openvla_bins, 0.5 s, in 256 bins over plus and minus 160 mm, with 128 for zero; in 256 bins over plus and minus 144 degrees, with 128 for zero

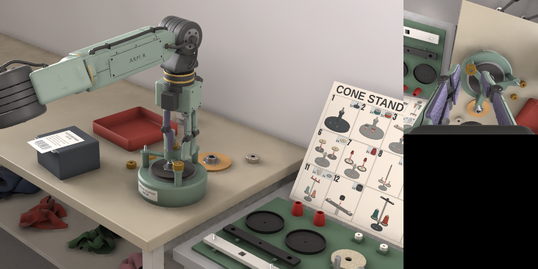R -50 25 1443, -2 91 42, -88 -22 43, 37. Base. Camera 1571, 2 -91 -42

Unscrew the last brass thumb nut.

128 146 137 128 130 129 79 128 128 128
